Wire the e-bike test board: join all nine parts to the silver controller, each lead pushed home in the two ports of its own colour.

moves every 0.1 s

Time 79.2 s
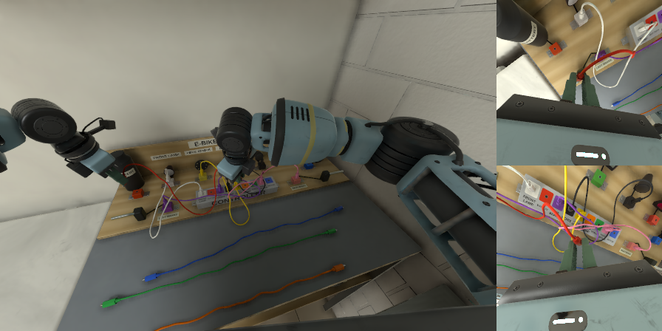C540 R493593346498594535558473577012e568543312 L406589338506597523588506453012e366529256 E496540

R468505507505510514500 L481504519509499494500
R468506507505510514500 L482505519509499494500e495507493
R469508508504511515500 L482507520509498494500
R471510508504511515500 L483510519510498494500
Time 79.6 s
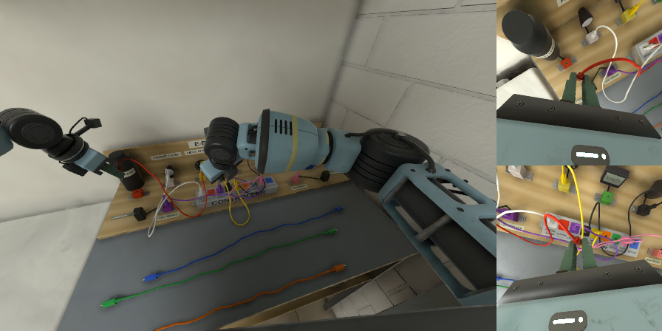C540 R479596350485589542575483564012e562549313 L397591346514592537590504456012e364533253 E496540

R472513508504511514500 L484516518510498494500
R474516507504510514500 L486521516509498494500
R481522506503509512500 L490529513508498495500
R489526506503507509500 L495534510507499496500
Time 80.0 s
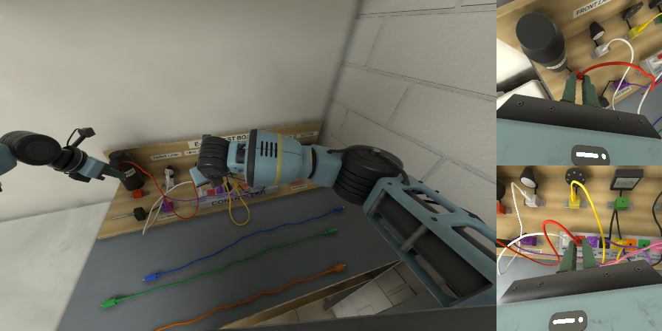C540 R468603353474583550586496551012e557558312 L391601353520585549591502459012e362540252 E496540

R495524505502505507500 L499534506506499497500
R499521503502503505500 L501530503504499497500e501508504
R500517502501503503500 L501524502503500498500e501506504
R500513501501502503500 L501517502502500499500
